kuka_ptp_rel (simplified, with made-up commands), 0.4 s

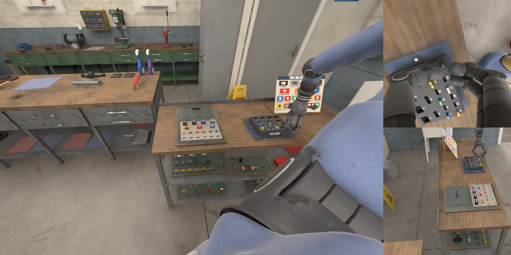R joints 12 126 -60 102 -44 29 -37, 272 -924 68, -7 4 -100, -57 82 7, 10, tips 0 -16 156, 15 16 160, -15 17 160. Torso joints 647. Base. Head -37 40. Camera 119 -60 612, 61 -46 -65, -61 -80 0

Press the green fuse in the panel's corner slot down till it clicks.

PTP_REL {A1 -0.20, A2 -0.82, A3 -0.14, A4 -0.39, A5 0.23, A6 -0.47, A7 0.00}
GRIP(14.2)
SET_thumb({thumb_x 0.0, thumb_y -2.6, thumb_z 1.2})
